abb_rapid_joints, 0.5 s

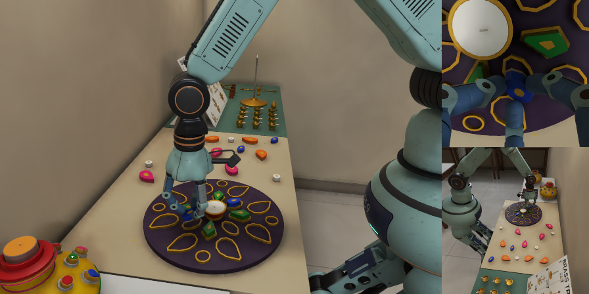R joints -11 35 103 -3 33 -58, 466 97 814, 0 0 -100, 31 95 0, 20, tips 0 -18 145, 17 9 146, -15 7 145. Torso joints 249. Base. Camera 350 611 1209, 10 -90 -43, -99 -12 3
MoveAbsJ [-11.0,35.0,103.2,-3.3,32.6,-58.1], vmax, fine, tool0;
g_MoveTo 20.3;
Set_thumb [0.0,-17.8,145.4];
Set_index [17.3,9.4,146.2];
Set_middle [-15.1,7.4,145.3];
Set_torso [249.0];
Set_base [0.0,0.0,0.0];

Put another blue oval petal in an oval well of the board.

MoveAbsJ [-11.0,35.7,103.6,-2.9,31.7,-59.5], vmax, fine, tool0;
g_MoveTo 5.3;
Set_thumb [0.0,-14.0,143.5];
Set_index [8.2,4.2,142.1];
Set_middle [-8.2,7.1,142.2];
Set_base [0.1,-0.1,0.0];
